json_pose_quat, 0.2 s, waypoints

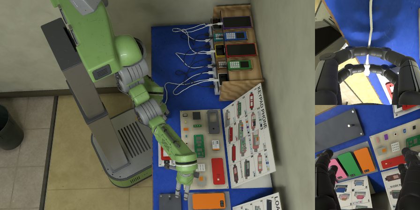R 98 -601 1007, 0 0 -100, 70 71 0, 126, tips 18 -74 147, 18 74 147, -18 74 147, -18 -74 147. L 165 -195 831, 0 -1 -100, 64 -77 0, 0, tips 18 7 130, 18 -6 130, -18 -12 130, -18 11 130. Base. Camera -124 -968 2527, 17 44 -88, 88 -47 -6
{"right": {"position": [0.098, -0.601, 1.007], "rotation": [0.001, 0.380, 0.925, -0.001], "gripper": 0.126, "thumb": [0.018, -0.074, 0.147], "index": [0.018, 0.074, 0.147], "middle": [-0.018, 0.074, 0.147], "ring": [-0.018, -0.074, 0.147]}, "left": {"position": [0.165, -0.195, 0.831], "rotation": [0.003, 0.941, 0.339, 0.000], "gripper": 0.000, "thumb": [0.018, 0.007, 0.130], "index": [0.018, -0.006, 0.130], "middle": [-0.018, -0.012, 0.130], "ring": [-0.018, 0.011, 0.130]}, "base": [0.000, 0.000, 0.000]}

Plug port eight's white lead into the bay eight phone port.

{"left": {"position": [0.169, -0.192, 0.837], "rotation": [0.002, 0.938, 0.348, 0.000], "thumb": [0.018, -0.005, 0.121], "index": [0.018, 0.012, 0.117], "middle": [-0.018, 0.005, 0.118], "ring": [-0.018, -0.007, 0.118]}}
